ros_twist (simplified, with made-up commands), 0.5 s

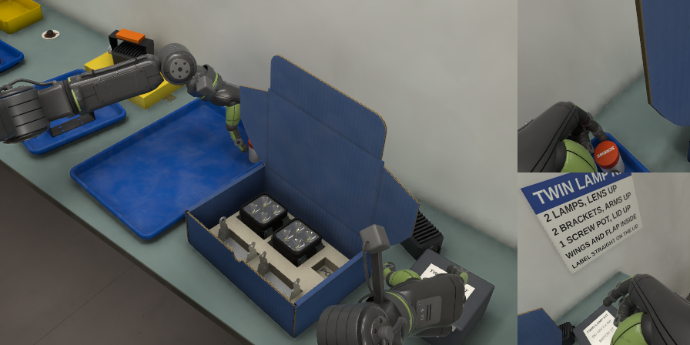R 645 -172 198, 43 72 -55, 86 -51 2, 46, tips 15 5 125, 15 88 125, 6 43 74, -10 40 66, -21 39 59. L 644 326 48, 10 -36 -93, -99 5 -12, 24, tips 15 -19 124, 16 -73 125, 6 -43 74, -10 -40 65, -21 -39 59. Base. Camera 185 -591 913, 33 65 -68, 89 -45 1

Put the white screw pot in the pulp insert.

right_twist: {linear: {x: 0.000, y: 0.000, z: 0.000}, angular: {x: 0.00, y: 0.00, z: 0.00}}
right_gripper: {position: 0.046}
right_thumb: {thumb_x: 0.000, thumb_y: 0.000, thumb_z: 0.000}
right_index: {index_x: 0.000, index_y: 0.000, index_z: 0.000}
right_middle: {middle_x: 0.000, middle_y: 0.000, middle_z: 0.000}
right_ring: {ring_x: 0.000, ring_y: 0.000, ring_z: 0.000}
right_little: {little_x: 0.000, little_y: 0.000, little_z: 0.000}
left_twist: {linear: {x: 0.001, y: -0.002, z: -0.001}, angular: {x: 0.00, y: 0.00, z: 0.00}}
left_gripper: {position: 0.026}
left_thumb: {thumb_x: 0.001, thumb_y: 0.000, thumb_z: -0.001}
left_index: {index_x: 0.001, index_y: -0.005, index_z: -0.001}
left_middle: {middle_x: 0.000, middle_y: 0.000, middle_z: 0.002}
left_ring: {ring_x: -0.001, ring_y: 0.000, ring_z: 0.001}
left_little: {little_x: 0.000, little_y: 0.000, little_z: 0.000}
cmd_vel: {linear: {x: 0.000, y: 0.000}, angular: {z: 0.000}}
